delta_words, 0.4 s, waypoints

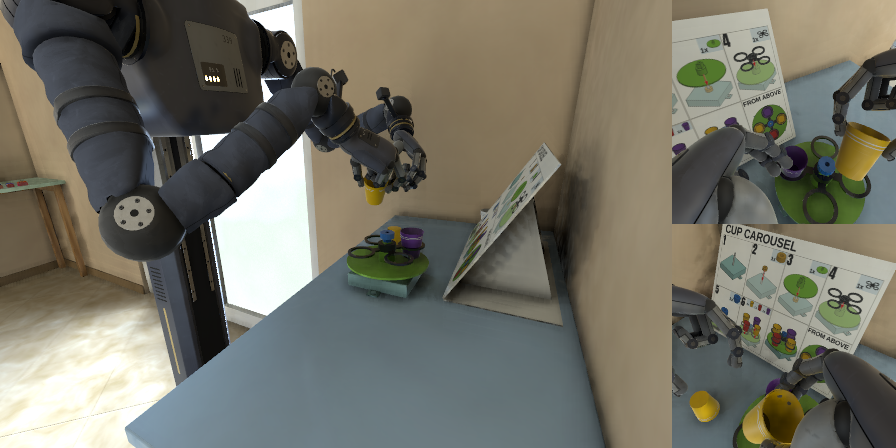R 75 121 644, 2 84 55, 97 12 -22, 40, tips 15 20 124, 24 75 125, 6 75 125, -10 42 56, -22 42 51. L 131 136 745, -51 79 -35, -70 -14 70, 55, tips 15 -12 124, 24 -82 126, 6 -82 125, -10 -40 66, -21 -39 60. Base. Camera 336, -1 30 95, 100 4 0

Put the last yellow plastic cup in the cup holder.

R right 5 down 14 away 32 tipnear 21 ccw 13 tipright 3 close 15t501511498i499493499m500496499r500500500l501499501 L right 7 down 21 away 36 tipaway 8 cw 13 tipright 19 open 1t500500500i500500500m500500500r500500500l500500500 B500500500
